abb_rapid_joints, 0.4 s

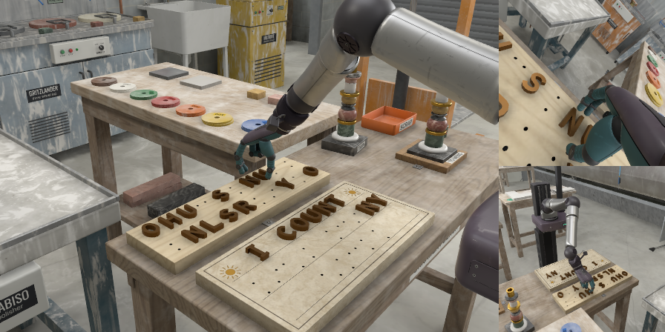R joints -7 74 -35 64 89 39 -83, 740 -57 67, -1 0 -100, 95 31 -1, 55, tips 15 11 124, 24 81 125, 6 82 125, -10 40 66, -21 39 59. Torso joints 766. Base. Camera -52 713 601, 66 -62 -43, -68 -73 1
MoveAbsJ [-7.2,73.6,-34.6,63.7,89.2,38.6,-83.2], vmax, fine, tool0;
g_MoveTo 55.0;
Set_thumb [14.6,11.5,124.2];
Set_index [23.7,81.4,125.0];
Set_middle [5.9,81.5,125.1];
Set_ring [-10.1,39.9,66.0];
Set_little [-21.1,39.4,59.3];
Set_torso [765.8];
Set_base [0.0,0.0,0.0];

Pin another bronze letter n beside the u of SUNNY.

MoveAbsJ [-7.0,75.5,-34.7,60.1,88.2,38.2,-80.5], vmax, fine, tool0;
g_MoveTo 55.1;
Set_thumb [14.7,11.3,124.2];
Set_index [23.6,81.6,125.0];
Set_middle [5.9,81.1,125.1];
Set_little [-21.6,39.4,59.7];
Set_base [-0.1,0.0,0.0];
